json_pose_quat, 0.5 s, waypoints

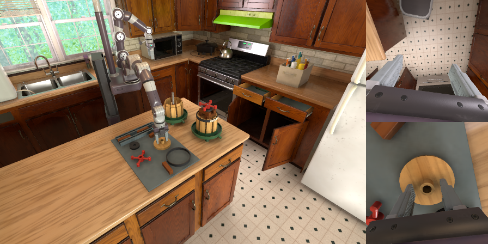R 125 -677 963, 0 0 -100, 100 1 0, 52. L 319 186 1272, 0 -1 -100, 1 100 -1, 94. Base. Camera -99 -1649 1777, 30 77 -57, 92 -38 -3
{"right": {"position": [0.125, -0.677, 0.963], "rotation": [0.000, -0.703, -0.711, -0.001], "gripper": 0.052}, "left": {"position": [0.319, 0.186, 1.272], "rotation": [0.002, 0.006, 1.000, -0.003], "gripper": 0.094}, "base": [0.000, 0.000, 0.000]}

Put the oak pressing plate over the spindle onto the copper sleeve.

{"right": {"position": [0.124, -0.677, 0.954], "rotation": [-0.003, -0.703, -0.711, 0.000]}, "left": {"rotation": [0.002, 0.006, 1.000, -0.004]}}
